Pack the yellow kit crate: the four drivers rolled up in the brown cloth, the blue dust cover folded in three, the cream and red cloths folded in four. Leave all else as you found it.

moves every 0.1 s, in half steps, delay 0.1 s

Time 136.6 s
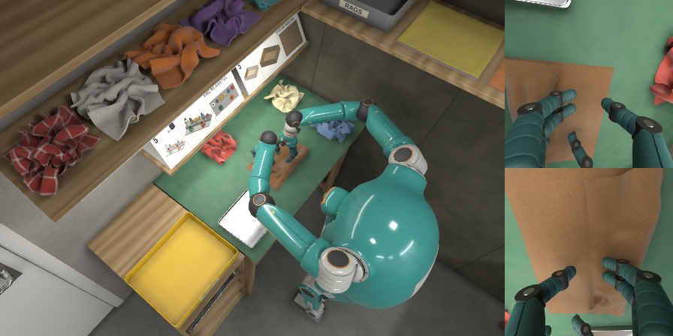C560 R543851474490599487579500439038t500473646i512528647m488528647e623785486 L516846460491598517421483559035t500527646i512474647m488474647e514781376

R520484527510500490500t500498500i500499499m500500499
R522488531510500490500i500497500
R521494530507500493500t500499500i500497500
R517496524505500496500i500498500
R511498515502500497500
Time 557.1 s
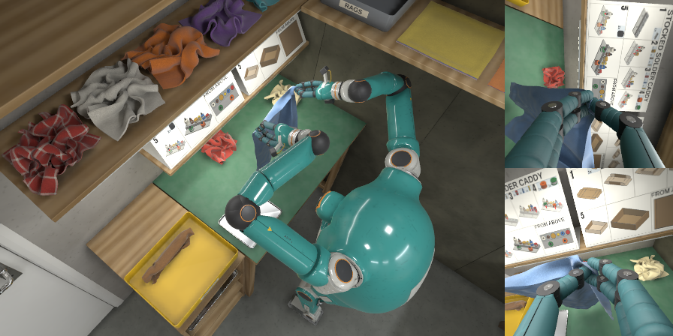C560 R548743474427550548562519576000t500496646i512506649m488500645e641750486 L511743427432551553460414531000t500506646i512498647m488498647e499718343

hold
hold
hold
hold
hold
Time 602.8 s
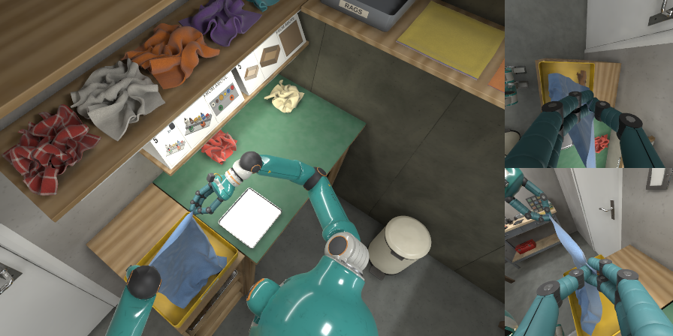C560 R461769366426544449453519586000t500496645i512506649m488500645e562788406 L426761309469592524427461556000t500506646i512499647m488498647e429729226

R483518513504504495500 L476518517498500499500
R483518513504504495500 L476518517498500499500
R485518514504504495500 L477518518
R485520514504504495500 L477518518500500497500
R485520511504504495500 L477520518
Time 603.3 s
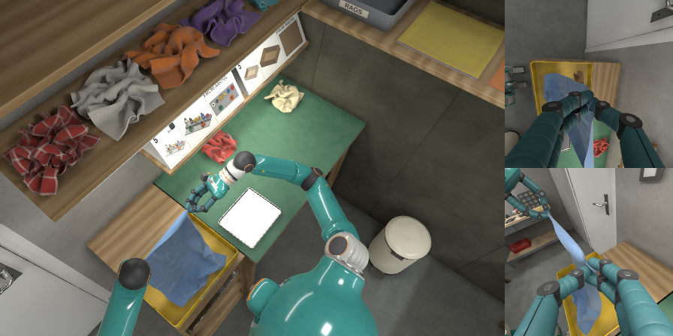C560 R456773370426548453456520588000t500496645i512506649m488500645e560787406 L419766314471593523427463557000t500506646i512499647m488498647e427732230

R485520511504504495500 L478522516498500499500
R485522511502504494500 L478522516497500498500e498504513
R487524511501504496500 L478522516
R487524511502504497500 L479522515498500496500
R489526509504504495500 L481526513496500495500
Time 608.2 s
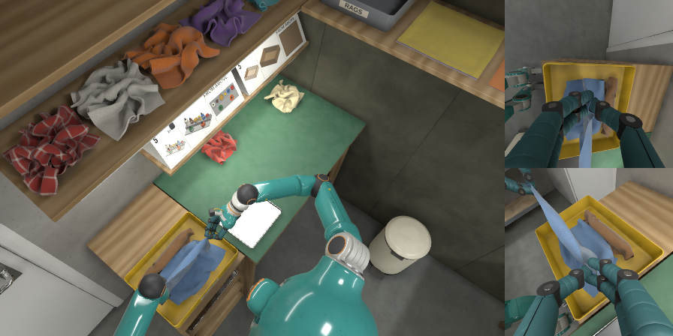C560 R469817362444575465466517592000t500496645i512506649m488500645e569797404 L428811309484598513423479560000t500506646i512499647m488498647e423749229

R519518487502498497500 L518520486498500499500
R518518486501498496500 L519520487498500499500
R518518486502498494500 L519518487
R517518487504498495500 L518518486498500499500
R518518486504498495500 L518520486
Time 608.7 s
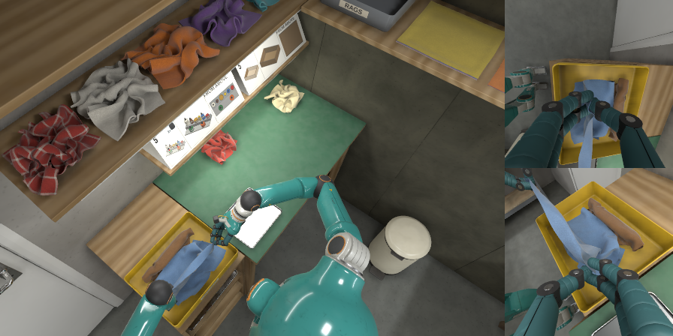C560 R474822358448578466465517592000t500496645i512506649m488500645e571798403 L433816305485598512422481560000t500506646i512499647m488498647e423751227

R519516484502498494500 L518520486
R518516486502498494500 L518518486500500497500
R513514489 L515514489
R510510493 L510510493
R505504496501500498500 L505506496
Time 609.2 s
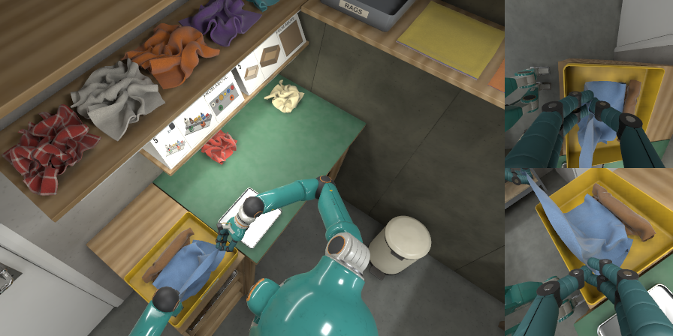C560 R479826354452581467464516592000t500496645i512506649m488500645e573799403 L438821301487599511422483560000t500506646i512499647m488498647e423753225

L501502498
R500500500
hold
hold
R501496498500502500500 L501496498
R504492498499504502500 L503492500
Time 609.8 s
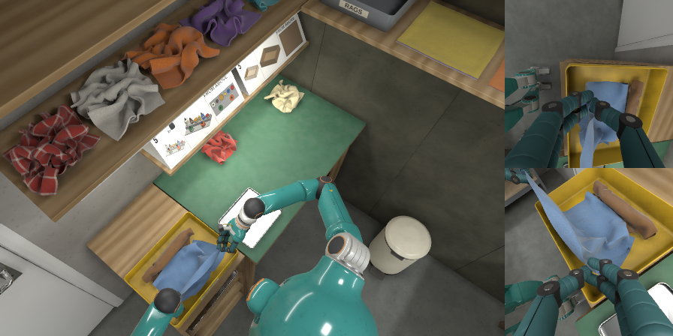C560 R480827354452582467464516592000t500496645i512506649m488500645e573799403 L439822301487599511422483560000t500506646i512499647m488498647e423753225

R507486497499506502500 L504488498
R510482497499508502500 L507486497500500503500
R508480496499510502500 L508484496
R508482496499512502500 L508484496
R509482494499512502500 L507484497
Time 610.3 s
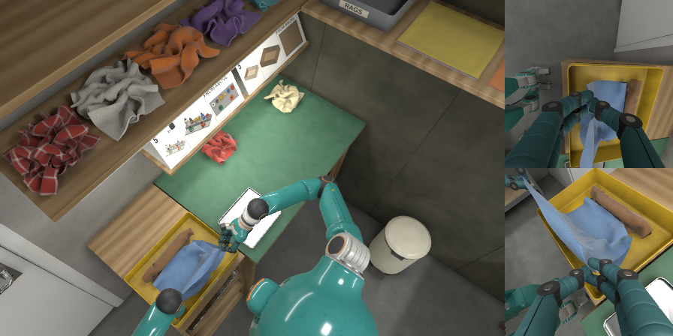C560 R481823353449581470470516594000t500496645i512506649m488500645e574798404 L440819300486598511422482560000t500506646i512499647m488498647e423751224

R511482495499510502500 L507484497500500503500
R510480497499510502500 L508484496
R508480496500512503500 L508484496
R508480496500514503500 L508484496502500501500
R509482494499514502500 L506484495
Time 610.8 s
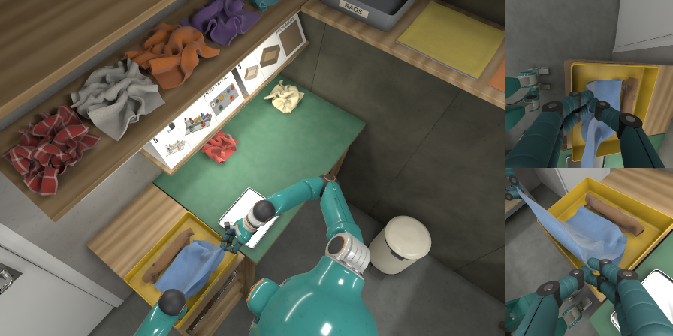C560 R484818352444579475480516597000t500496645i512506649m488500645e575797404 L442814299484598512423480560000t500506646i512499647m488498647e423749224

R509482494499508502500 L506482495
R507482493499504502500 L506482495e504482498
R506480495 L506484495
R506480495 L507484493
R509480494 L507482493
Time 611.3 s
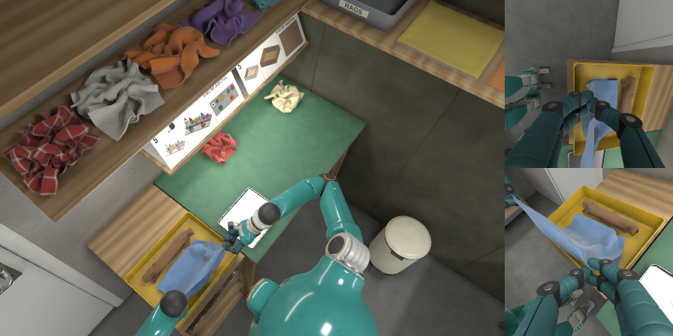C560 R486813350441578479487517598000t500496645i512506649m488500645e575795405 L444810298484598512423480560000t500506646i512499647m488498647e424746223

R509482494 L507484493
R505486496 L506488495
R504490498 L504490498
R501494498
hold
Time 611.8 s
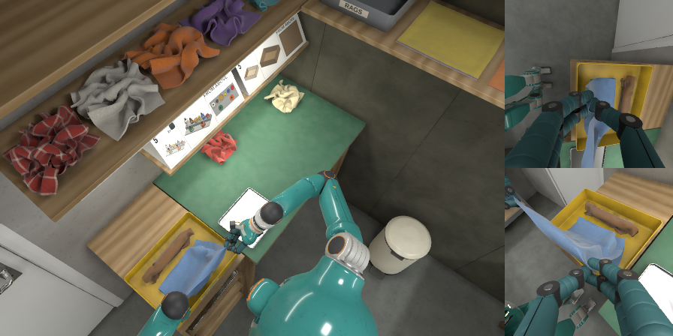C560 R487809349441578479487517598000t500496645i512506649m488500645e574793406 L446806297484598513423480560000t500506646i512499647m488498647e425744221

hold
hold
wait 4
R500506500501498498500 L500506500
R499512502 L500512500
R495518504501496498500 L497518500498500499500
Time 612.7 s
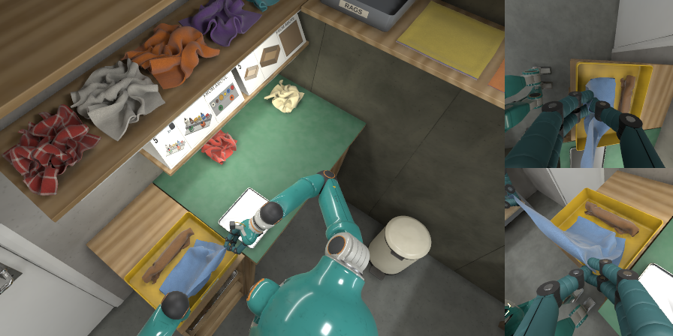C560 R487809349442579479486516598000t500496645i512506649m488500645e573793406 L446806297484598512423480560000t500506646i512499647m488498647e425744222

R493524503500494497500 L497522500
R492526504501494496500 L496524502498500499500
R494524505502494497500 L495524504497500498500
R491524506502492497500e499514494 L494524505498500496500
R490526507501492496500 L494524505498500496500
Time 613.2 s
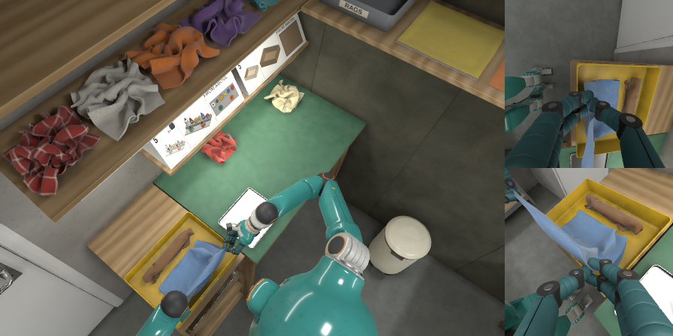C560 R486815350446581477481516597000t500496645i512506649m488500645e573795405 L445813297486598510422482560000t500506646i512499647m488498647e424747223

R490524507502492494500 L491524506
R489522509502492494500 L489522509497500498500
R487520511502492494500 L487522511498500496500
R487522511505494494500 L487522511498500496500
R486520509505496494500 L486520509498500496500
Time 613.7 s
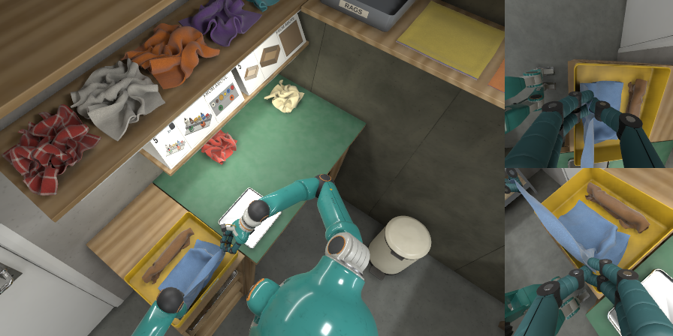C560 R483822353452584474475516596000t500496645i512506649m488500645e571797404 L442819299489599508422486561000t500506646i512499647m488498647e423751225

R483518510505498494500 L485520511496500495500
R485518511505498494500 L485520511496500495500
R485518511505498494500 L483518513498500496500
R485518511505498494500 L483518513497500498500
R485518511506498495500 L483518513497500498500
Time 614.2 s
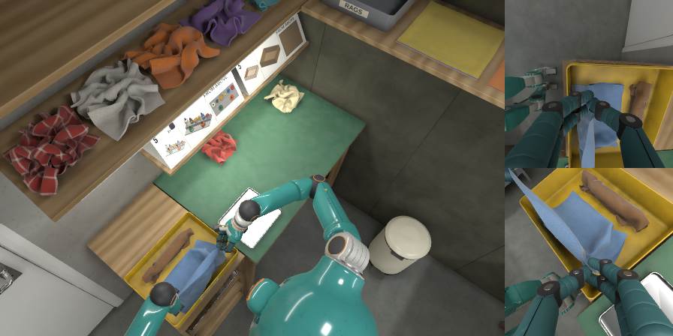C560 R478827356458588476473513596000t500496645i512506649m488500645e566797403 L438824302493600505421491561000t500506646i512499647m488498647e422754228

R485518511506500495500 L483518513498500496500
R485516511505500494500 L485518511496500495500
R486516509505498494500 L486518512496500495500
R486516509506498495500 L485518514496500495500
R485516511506500495500 L483518513496500495500
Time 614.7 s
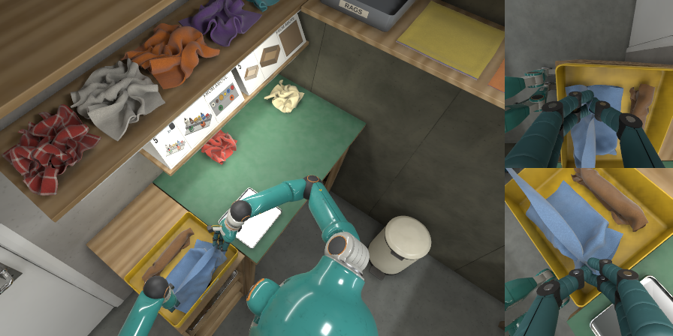C560 R474832359464591480473510596000t500496645i512506649m488500645e561797402 L434829306497600502421497561000t500506646i512499647m488498647e421758232

R486518509505500494500 L483518513496500495500
R486516509505498494500 L483520513496500495500e499506519
R487516511505498494500 L483520513496500495500
R487516511505500494500 L483518513496500495500
R485516511505500496500 L485516511496500495500
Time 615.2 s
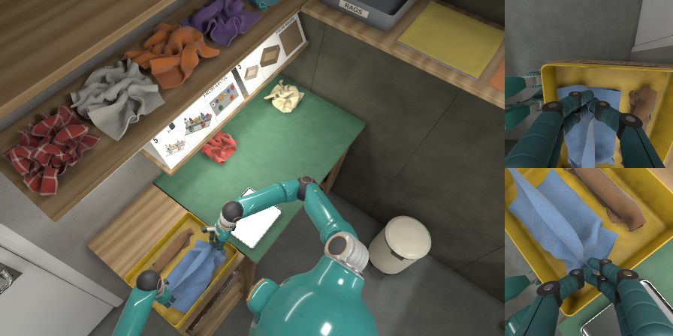C560 R471837362470594484472507596000t500496645i512506649m488500645e555797401 L429835309503600498421503561000t500506646i512499647m488498647e421761237

R485516511505498496500 L483518513496500495500
R486516509505498494500 L483518513496500495500
R486514509505498494500 L483518513496500495500
R485514511505500494500 L483516513496500495500i500513493
R485514511505500494500 L481516513495500496500
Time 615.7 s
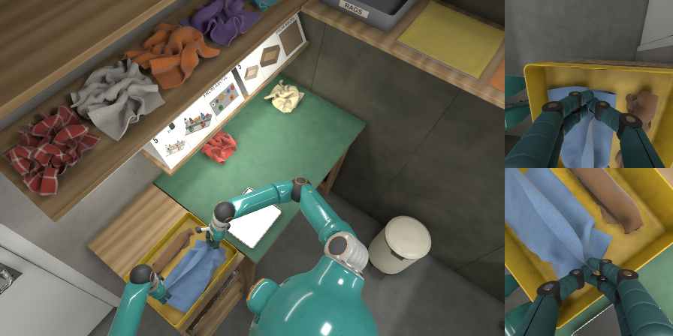C560 R467841365475596488471504596000t500496645i512506649m488500645e550796400 L425839313508600494421510561000t500506646i512499647m488498647e421764243

R485514511505500494500 L481516513495500496500
R485512511505500494500 L482516514495500494500
R486512509504500495500 L482516514495500494500
R485512511502500494500 L481516516496500495500
R485512511503500492500 L481514516496500495500
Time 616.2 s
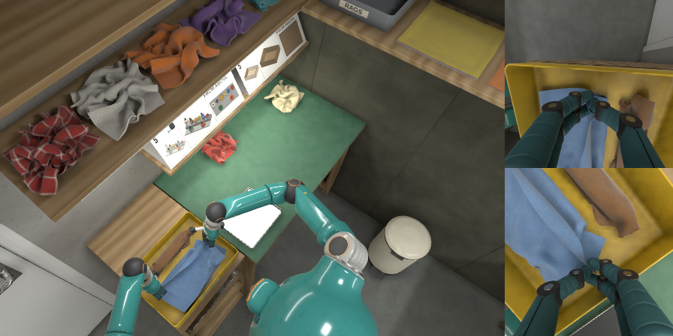C560 R463845368481598492472503596000t500496645i512506649m488500645e544795398 L420844316513599489422517560000t500506646i512499647m488498647e422768250

R485512511503500492500 L481514516496500495500
R485510511505500494500 L482514514496500495500
R487506508504500495500 L485510511496500495500
R491506506502500497500 L490506507497500498500
R495504504 L495504504498500499500
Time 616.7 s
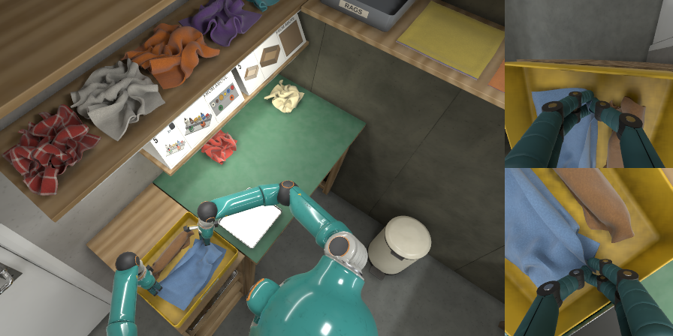C560 R459847370487599494472502596000t500496645i512506649m488500645e538794395 L416847320518597486423523560000t500506646i512499647m488498647e425772258

hold
L500500500
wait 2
R498504499 L500504503
R494506498 L501508506
R492508497498500499500 L502510504
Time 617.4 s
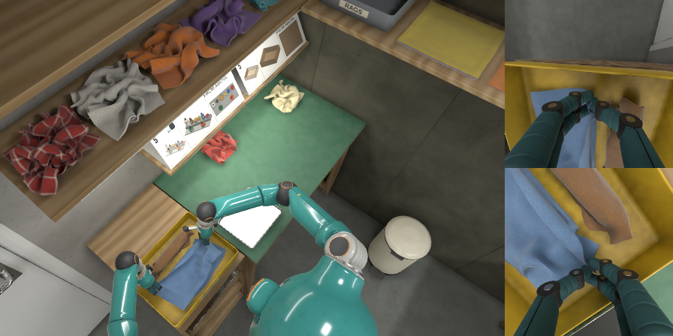C560 R458848371487599495472502596000t500496645i512506649m488500645e537794395 L415848320518597485423524560000t500506646i512499647m488498647e425772260

R492506497 L502506504
R496504499 L500504503
hold
hold
hold
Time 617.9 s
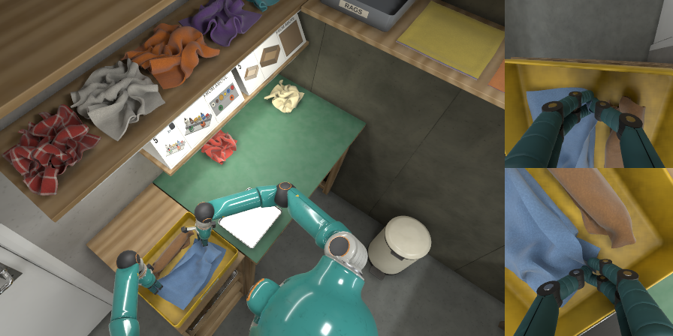C560 R457849370487599494472502596000t500496645i512506649m488500645e536794393 L416849321518597485423524560000t500506646i512499647m488498647e426773261

R501500498t500515492i500482492m500492496 L502500497500500497500t500483491i500511494m500512494
R501500496t500508495i500489494m500497498 L506500495t500490495i500505497m500506497
R499502494t500492500i500505498m500511501 L507500493t500506499i500490499m500491499
R500500493t500484500i500512498m500518501 L506500495t500514500i500482500m500483500
Rt500482501i500514498 Lt500516500i500480500m500481500
Li500486500m500486500
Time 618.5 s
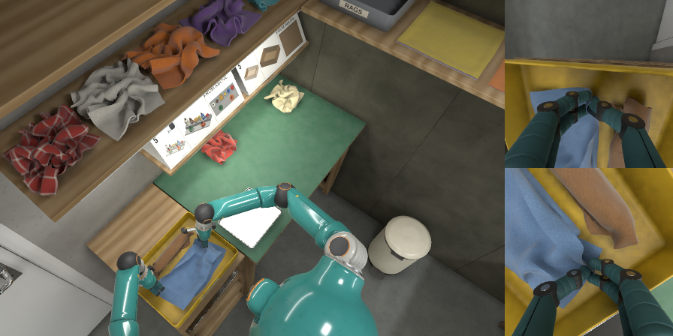C560 R457849369487599494472502596000t500491645i512509647m488508646e536795393 L417849320520597485424525560000t500510645i512493646m488492646e425773259

Rt500495500i500505500 Lt500504500i500495500m500495500
Rt500500499i500501500
Rt500501500
Rt500501500
Rm500501500
R494500505503500500500 L494500505500498500500
R485500511t500499500i500501500m500502500 L487498511t500501500i500499500m500499500
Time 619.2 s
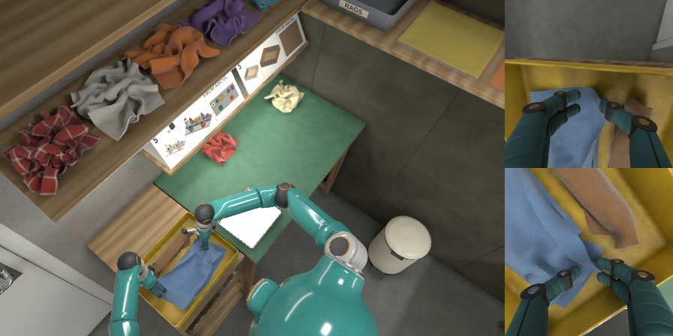C560 R457849369487599494472502596023t500480645i512520646m488519646e536795393 L417849320520597485424525560023t500521646i512480646m488481646e425773259

R476494517500500500500 L480492518
R472488519500502500500t500497500i500502500m500502500 L476486520500500503500t500502500i500498500m500498500
R481478513499510502500t500498500i500502500 L483480513504500505500m500498500
R491474506500518503500t500497500i500503500m500502500 L493474503507500510500t500503500i500497500m500497500
R499468502500524503500m500502500 L500468497509500514500t500502500
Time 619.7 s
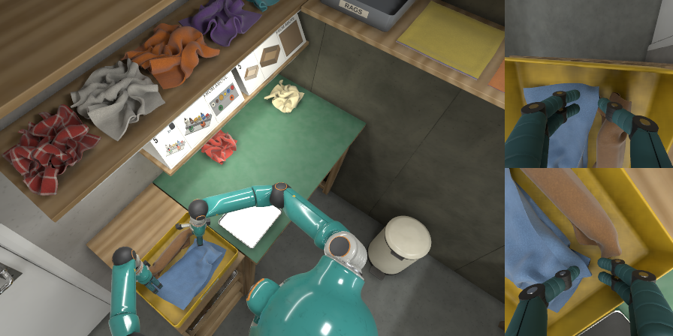C560 R452847373487599495475502597027t500478645i512521647m488521647e532792392 L412847324518597486423523559026t500522646i512479646m488479646e426772264

R504464498500530503500t500498500i500503500m500503500 L506464495511500515500t500503500i500497500m500497500
R507462497499532502500t500498500m500502500e506498505 L507462493511500515500
R507460497499530502500t500498500i500502500m500502500 L509460491512500514500t500502500i500498500m500498500
R507462497500530503500 L509460491511500513500
R508464499500530503500t500498500i500501500m500502500 L506462492509500511500t500501500m500499500
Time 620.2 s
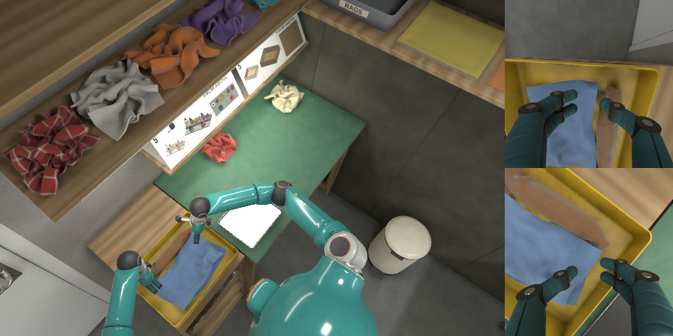C560 R452837373484599498501502600033t500475645i512524647m488524647e533790393 L413837323504600496421506561033t500525646i512476646m488476647e423765252

R510468497500530503500t500499500i500501500 L507466493506500509500t500501500i500499500m500499500
R511470498500532503500t500499500i500501500 L507470493505500506500t500501500m500499500
R513470499502532504500 L509472491505500506500i500499500
R516470499502532504500t500499500i500501500m500501500 L510470490505500506500t500501500i500499500m500499500
R518466498502532504500 L513466489504500505500m500499500
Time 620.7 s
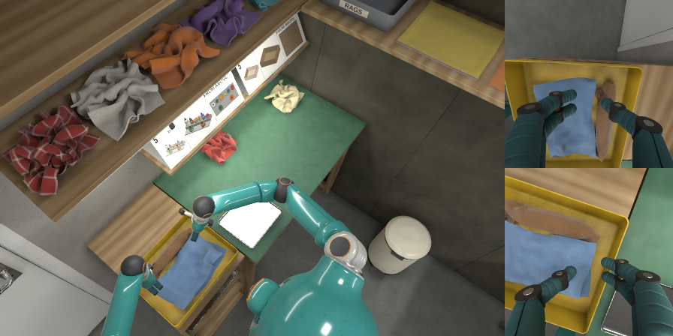C560 R455828372481598505531501595036t500473645i512526647m488526647e534788395 L415828321496600503421495561035t500527646i512474646m488474647e422759245

R521466498500532503500t500499500i500501500m500501500e507484510 L512466487504500505500t500501500i500499500m500499500
R521466498500530503500i500501500e509470514 L512466487505500506500t500501500i500499500m500499500
R524466498500530503500t500499500i500502500m500501500e510462517 L515466486505500506500t500501500i500499500m500499500
R524464498502530504500i500501500e508458516 L515464486504500505500t500501500i500499500m500499500
R524468498500528503500e507460515 L515466486504500505500
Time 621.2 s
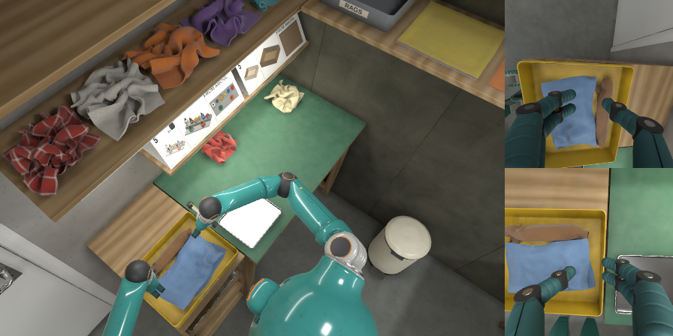C560 R461818372479597512557502582038t500472645i512527647m488527647e536782398 L418818317490599508421487560038t500528646i512473646m488473647e422753238

R517470500500524503500e506464512 L511472488
R513480499500516500500e504474508 L509482491500500503500
R507490500500508500500 L502488497
R502496501 L500496500
R500500500
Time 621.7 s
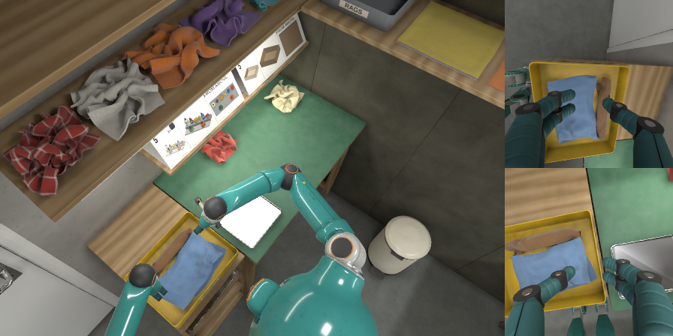C560 R465812372480596517571503570039t500471645i512528647m488527647e538774401 L421812315486599510422483560039t500529646i512473646m488473647e422750235

hold
hold
B500498500
B500495500
B500492500
B500489500
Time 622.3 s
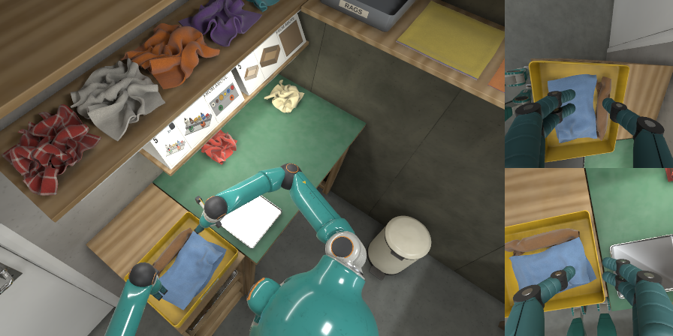C560 R466812373480597517571503570039t500471645i512528647m488527647e538774402 L422812316486599510422483560039t500529646i512473646m488473647e423750236

L502500501 B500485500
B500482500
B500479500
B500476500
B500473500
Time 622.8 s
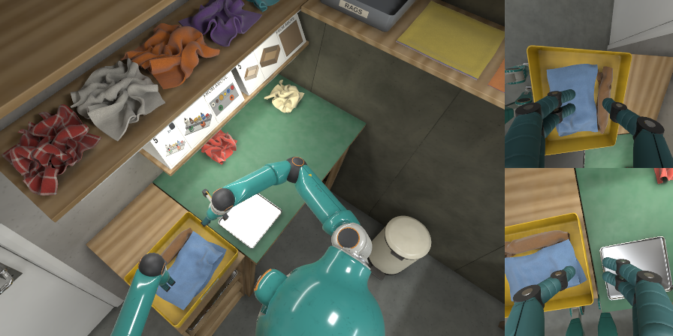C560 R472812380480597517571503570039t500471645i512528647m488527647e543774408 L428812323486599510422483560039t500529646i512473646m488473647e428750242

B500471500
B500469500
B499468500
B499466500
B500464500
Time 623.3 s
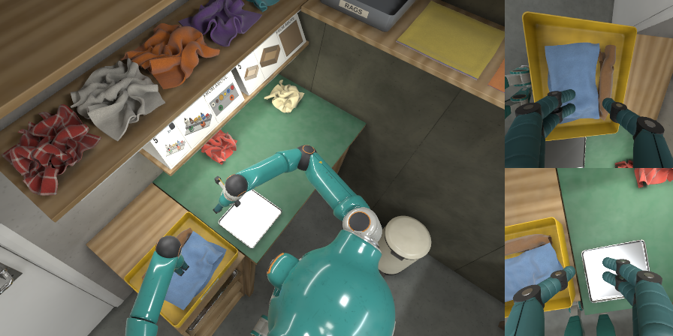C560 R482812393480597517571503570039t500471645i512528647m488527647e553774421 L438812336486599510422483560039t500529646i512473646m488473647e438750255

B500463501
B500462501
B500461500
B500461500
B500461500
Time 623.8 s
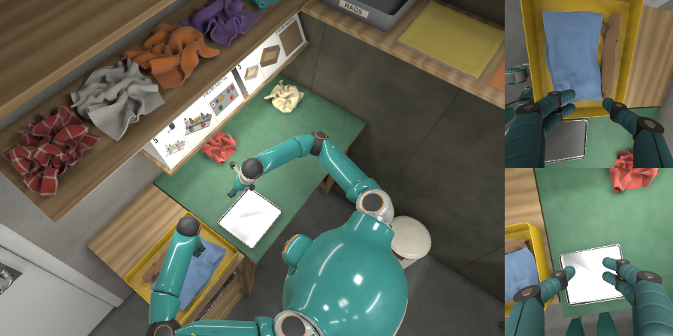C560 R495812409480597517571503570039t500471645i512528647m488527647e566774437 L451812352486599510422483560039t500529646i512473646m488473647e451750271

B500461500
B500462500
B500463500
B499465500
B499466500
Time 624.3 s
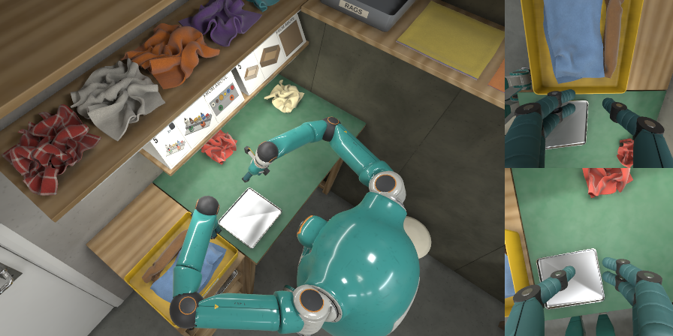C560 R508812426480597517571503570039t500471645i512528647m488527647e579774454 L464812369486599510422483560039t500529646i512473646m488473647e464750288

B500468500
B500469500
B500472500
B500474500
B500477500
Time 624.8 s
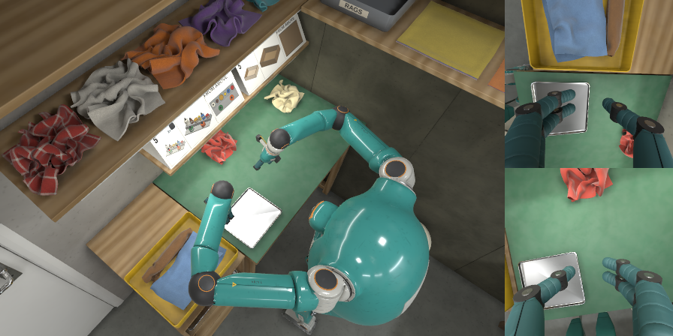C560 R518812439480597517571503570039t500471645i512528647m488527647e590774467 L474812382486599510422483560039t500529646i512473646m488473647e474750301

B500480500
B500483500
B500486500
B500489500
B500492500
